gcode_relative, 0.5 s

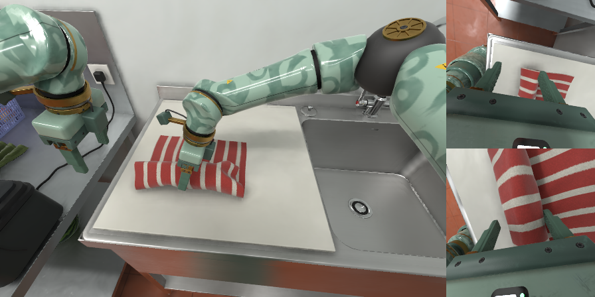R 475 20 65, -1 30 -95, 95 -28 -10, 82. L 469 199 182, 6 17 -98, 96 -28 1, 70. Base. Head -10 46. Camera 146 -15 480, 69 -13 -72, -18 -98 0

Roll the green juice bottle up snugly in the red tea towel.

T1 G91 G1 X-6.7 Y0.2 Z-2.9 A-11.0 B-31.3 C3.1 S76.9
